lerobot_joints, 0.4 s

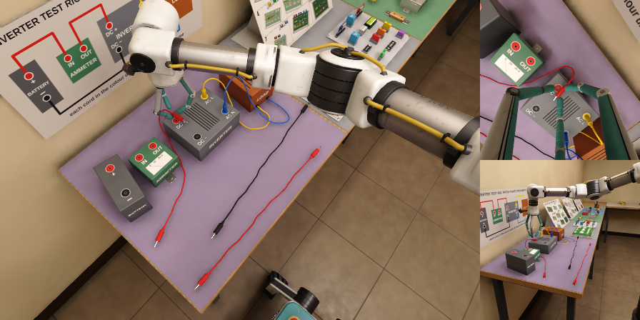R joints 66 21 -65 59 61 -87 106, 737 -197 114, 7 1 -100, 29 -96 1, 24, tips 0 -19 199, 16 9 199, -16 9 199. Torso joints 464. Base. Camera 267 91 819, 28 -37 -88, -76 -65 3
{"j1.pos": 65.7, "j2.pos": 20.7, "j3.pos": -64.7, "j4.pos": 59.0, "j5.pos": 60.6, "j6.pos": -87.5, "j7.pos": 105.7, "grip.pos": 14, "thumb_x.pos": 0.0, "thumb_y.pos": -18.7, "thumb_z.pos": 198.9, "index_x.pos": 16.0, "index_y.pos": 9.2, "index_z.pos": 199.4, "middle_x.pos": -15.9, "middle_y.pos": 9.5, "middle_z.pos": 199.2, "t1.pos": 464.1, "forward.pos": 0.0, "left.pos": 0.0, "turn_left.pos": 0.0}

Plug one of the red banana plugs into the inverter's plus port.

{"j1.pos": 68.4, "j2.pos": 16.8, "j3.pos": -65.3, "j4.pos": 50.3, "j5.pos": 62.7, "j6.pos": -89.9, "j7.pos": 101.9, "grip.pos": 14, "thumb_x.pos": 0.0, "thumb_y.pos": -18.7, "thumb_z.pos": 198.9, "index_x.pos": 15.7, "index_y.pos": 9.3, "index_z.pos": 199.3, "middle_x.pos": -15.5, "middle_y.pos": 9.8, "middle_z.pos": 199.2, "t1.pos": 464.1, "forward.pos": -0.1, "left.pos": 0.0, "turn_left.pos": 0.0}
